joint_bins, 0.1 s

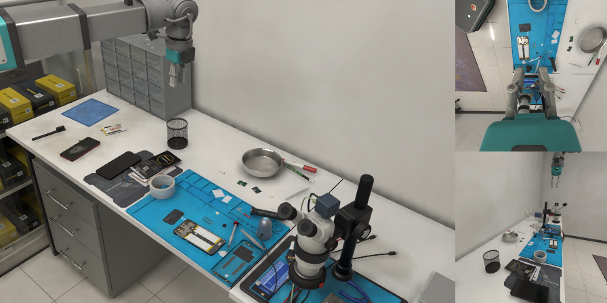R joints -29 119 119 5 -92 70, 667 363 473, -7 6 -100, 66 76 0, 19. Torso joints 919. Camera 683 -737 1016, 9 81 -58, 100 -9 3

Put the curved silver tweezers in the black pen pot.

134 133 133 130 129 130 71 128
